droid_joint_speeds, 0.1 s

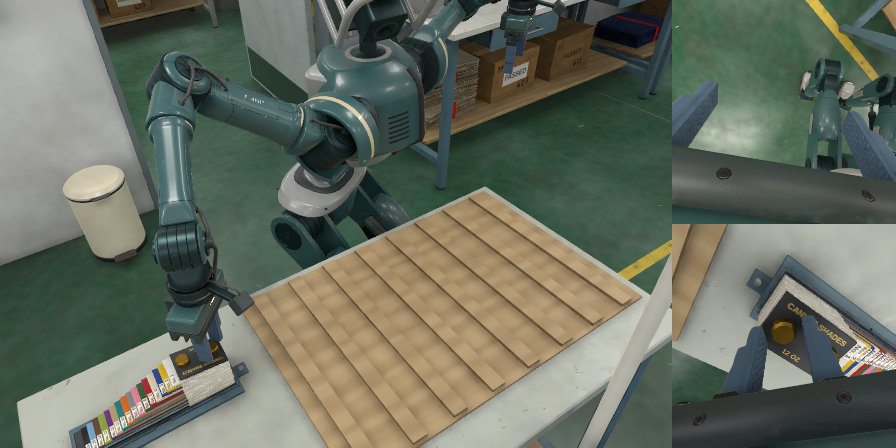R joints 42 145 -80 99 -55 66 113, 55 -652 899, -1 -2 -100, 30 -95 1, 32. L joints 171 83 -133 125 -61 115 -135, 273 359 1014, 1 1 -100, 1 -100 -1, 110. Torso joints 262. Base. Camera 518 -1000 1570, -40 66 -63, 88 47 -6

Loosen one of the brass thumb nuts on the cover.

[0.01, 0.01, -0.02, 0.02, -0.01, -0.02, 0.00, 1.00, 0.00, 0.00, 0.00, 0.00, 0.00, 0.00, 0.00, 0.00, 0.000, 0.000, 0.000, 0.00]
